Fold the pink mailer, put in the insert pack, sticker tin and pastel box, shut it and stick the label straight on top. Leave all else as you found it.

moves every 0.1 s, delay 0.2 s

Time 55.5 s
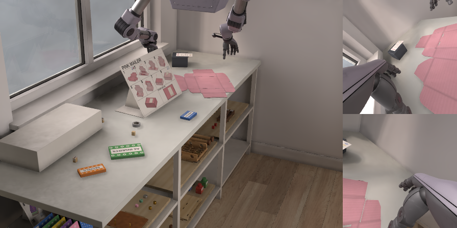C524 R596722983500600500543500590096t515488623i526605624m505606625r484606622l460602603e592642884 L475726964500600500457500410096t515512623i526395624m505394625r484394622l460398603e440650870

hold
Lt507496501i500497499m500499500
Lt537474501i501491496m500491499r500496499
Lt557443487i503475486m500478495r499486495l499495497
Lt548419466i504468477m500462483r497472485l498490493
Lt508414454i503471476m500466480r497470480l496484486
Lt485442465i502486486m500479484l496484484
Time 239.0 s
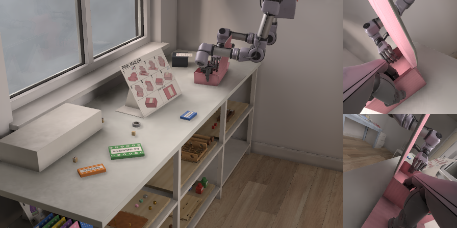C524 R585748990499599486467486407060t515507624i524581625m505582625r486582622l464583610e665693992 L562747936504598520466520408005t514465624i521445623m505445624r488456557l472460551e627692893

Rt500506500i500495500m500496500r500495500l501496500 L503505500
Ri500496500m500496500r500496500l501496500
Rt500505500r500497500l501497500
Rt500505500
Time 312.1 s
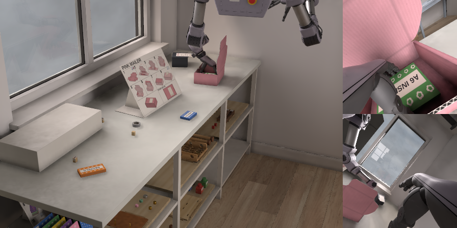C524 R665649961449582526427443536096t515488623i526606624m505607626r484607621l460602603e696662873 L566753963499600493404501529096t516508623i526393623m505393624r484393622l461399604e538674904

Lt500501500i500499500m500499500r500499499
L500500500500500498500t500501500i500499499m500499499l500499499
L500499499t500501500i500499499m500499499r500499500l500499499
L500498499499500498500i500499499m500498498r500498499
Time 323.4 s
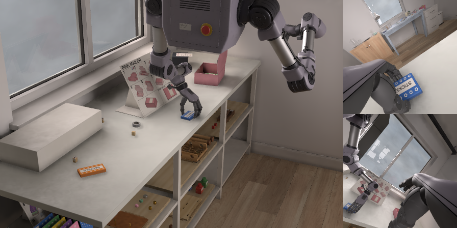C524 R623649787456582536436443552096t515488623i526606624m505607626r484607621l460602603e634662694 L528754814495599489412501548056t515487625i524417626m505415625r486415622l464417609e491672764

Lt503467491i498520497m500511499
Li498521497m500511499l500501500
Lt503467491
Ll500501500
hold
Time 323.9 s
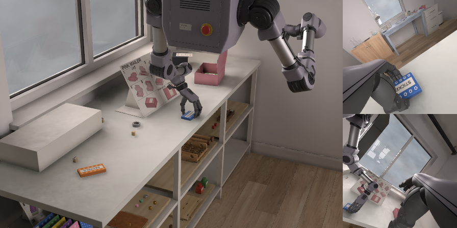C524 R623649787456582536436443552096t515488623i526606624m505607626r484607621l460602603e634662694 L528754814495599489412501548052t515483624i524417625m505415625r486415622l465421609e491672764

L499502500
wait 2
L498498500
L498493500
L499487499
L500482500
L500472500500499500500
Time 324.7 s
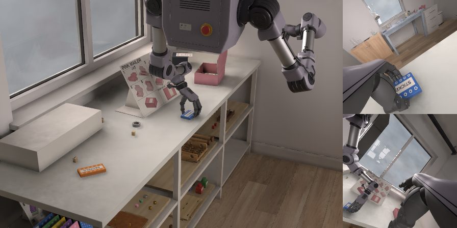C524 R623649787456582536436443552096t515488623i526606624m505607626r484607621l460602603e634662694 L527751814494599489412500548052t515483625i524417625m505416625r486415622l465421609e490673763

L499464502500496500500
L496468504500490500500
L494476505500485500500
L493484506499482499500
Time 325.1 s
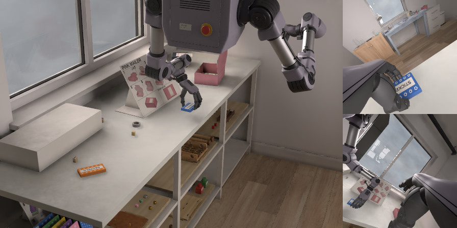C524 R623649787456582536436443552096t515488623i526606624m505607626r484607621l460602603e635662694 L527739814495599489410500543052t515483625i524417625m505416625r486415622l465421609e484674759

L493488506499481499500
L493492507500481500500
L493493506500482500500
L493493506500482500500
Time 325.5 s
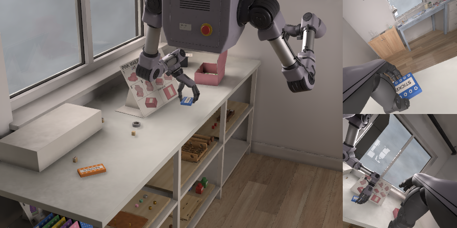C524 R623649787456582536436443552096t515488623i526606624m505607626r484607621l460602603e634662694 L524733817498599488401500515052t515483625i524417625m505416625r486415622l465421609e474673756

L493493506500481500500
L493493506500481500500
L493494506500482500500
L493493507501482500500
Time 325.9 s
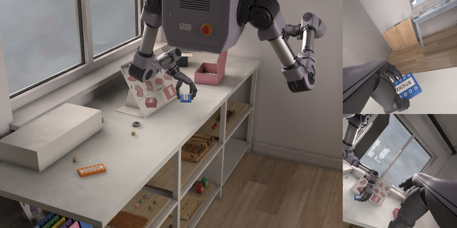C524 R623649787456582536436443552096t515488623i526606624m505607626r484607621l460602603e634662694 L521730819501599487400500491052t515483625i524417625m505416625r486415622l465421609e467672752

L494493506501482499500
L493493506500481500500
L493493506500481500500
L494493507500482500500
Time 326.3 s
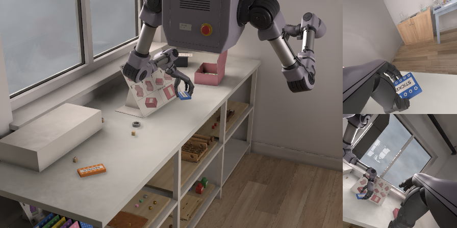C524 R623649787456582536436443552096t515488623i526606624m505607626r484607621l460602603e634662694 L518728822504599488406500466052t515483625i524417625m505416625r486415622l465421609e461671748

L493494506500482500500
L493493506501482500500
L494494505501482500500
L497496503500489500500
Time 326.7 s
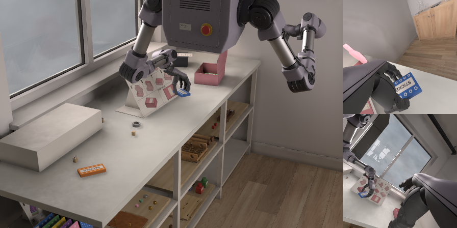C524 R623649787456582536436443552096t515488623i526606624m505607626r484607621l460602603e634662694 L515724825507599490420500440052t515483625i524417625m505416625r486415622l465421609e458670744

hold
hold
hold
L500500500
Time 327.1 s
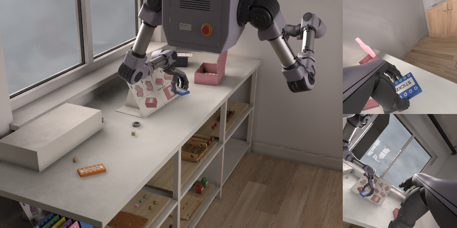C524 R623649787456582536436443552096t515488623i526606624m505607626r484607621l460602603e634662694 L515724825508599491424500435052t515483625i524417625m505416625r486415622l465421609e458670742

B503499501
B508498503
B514496505
B519495507
B525493510
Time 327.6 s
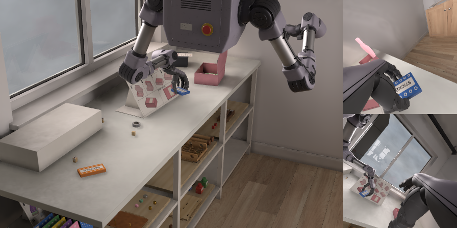C524 R625649790455582536436443551096t515488623i526606624m505607626r484607621l460602603e637662697 L516724827508599491425500434052t515483625i524417625m505416625r486415622l465421609e459670744

B530491512
B535490514
B541489516
B545488517
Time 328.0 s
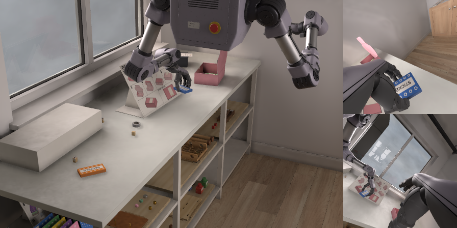C524 R630649801454582535434443549096t515488623i526606624m505607626r484607621l460602603e645662709 L520724835508599491427500432052t515483625i524417625m505416625r486415622l465421609e467670750

B549486519
B553485521
B557484522
B561483523
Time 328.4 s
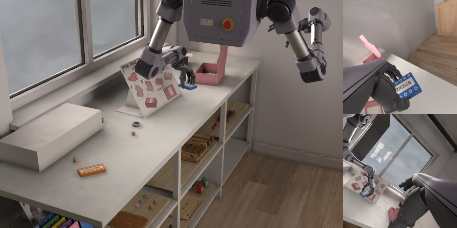C524 R639649821452582532432443545096t515488623i526606624m505607626r484607621l460602603e659662730 L528724849509599491431500428052t515483625i524417625m505416625r486415622l465421609e478670761

B565482525
B567482526
B571482528
B571481528
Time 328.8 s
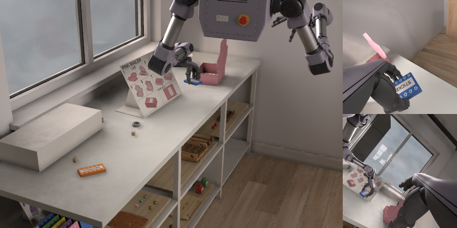C524 R650649852450582528428443540096t515488623i526606624m505607626r484607621l460602603e675662758 L537724871510599492437500423052t515483625i524417625m505416625r486415622l465421609e493670777

B573480528
B575480529
B576480529
B577480530
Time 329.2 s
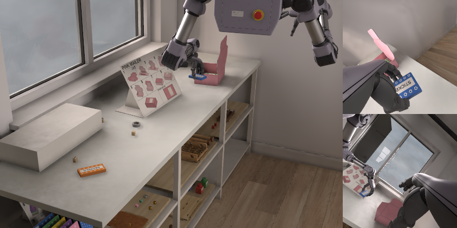C524 R658649879448582524426443535096t515488623i526606624m505607626r484607621l460602603e691662792 L544724890510599493442500418052t515483625i524417625m505416625r486415622l465421609e508670796

B576480530
B576480530
B574480528
B573480528
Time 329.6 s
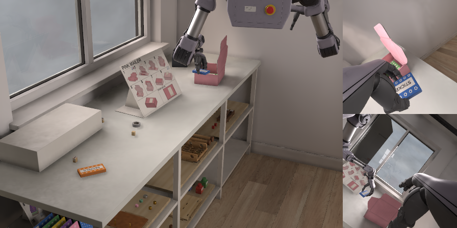C524 R664649913446582520423443528096t515488623i526606624m505607626r484607621l460602603e705662829 L549724914511599494449500414052t515483625i524417625m505416625r486415622l465421609e522670817

B572480528
B569481527
B567482526
B563483524
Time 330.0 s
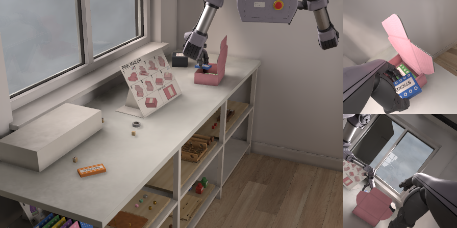C524 R668649945445582515421443522096t515488623i526606624m505607626r484607621l460602603e715662864 L553724936511599495457500410052t515483625i524417625m505416625r486415622l465421609e534670838

B559484523
B557485522
B552486520
B547487518
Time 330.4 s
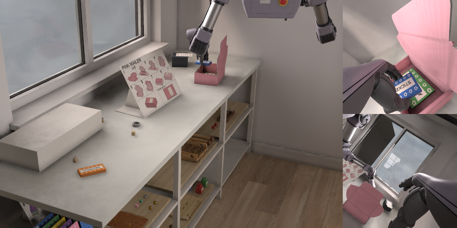C524 R669649972444582512420443517096t515488623i526606624m505607626r484607621l460602603e722662895 L555724956512599496463500407052t515483625i524417625m505416625r486415622l465421609e543670856

B543488517
B537489515
B532491513
B527492511
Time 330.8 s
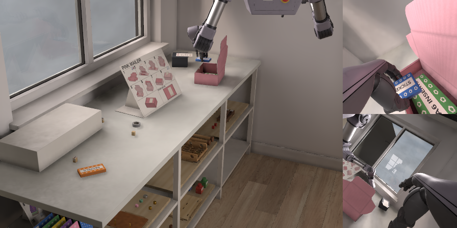C524 R669649992443582509419443513096t515488623i526606624m505607626r484607621l460602603e725662917 L556724971512599496467500406052t515483625i524417625m505416625r486415622l465421609e548670870

B522494508
B517495506
B511497504
B505498502
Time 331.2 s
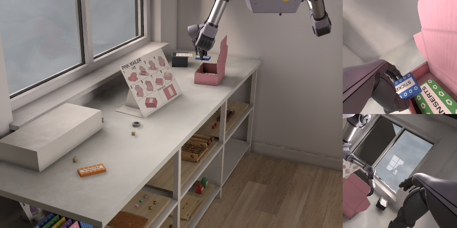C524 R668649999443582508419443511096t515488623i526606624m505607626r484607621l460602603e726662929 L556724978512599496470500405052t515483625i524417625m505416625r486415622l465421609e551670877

hold
hold
hold
hold
